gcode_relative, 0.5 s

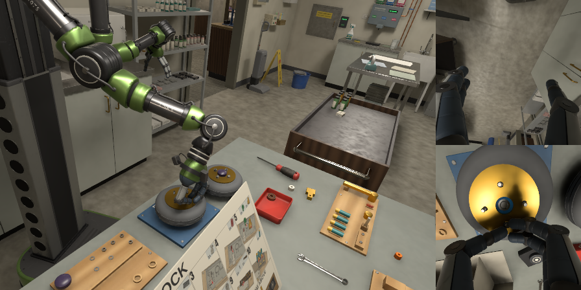R 623 -226 75, 1 0 -100, 39 92 0, 0, tips 0 -10 128, 12 9 131, -12 6 129. L 166 550 193, 4 13 -99, -98 17 -1, 126, tips 0 75 145, 12 -74 147, -12 -74 147. Base. Camera 781 -837 648, -14 85 -50, 97 23 12

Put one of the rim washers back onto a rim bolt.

T1 G91 G1 X-0.2 Y-0.2 Z-2.1 A0.0 B0.0 C0.0 S0.0
